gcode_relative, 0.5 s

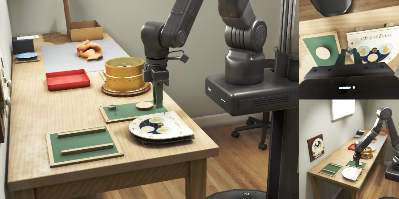R 449 170 65, 1 -1 -100, 3 100 -1, 24. Base. Camera 803 1441 564, -23 -91 -35, -96 26 -4

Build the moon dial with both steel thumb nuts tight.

G91 G1 X-15.2 Y10.5 Z-6.3 A0.3 B0.0 C19.3 S0.0
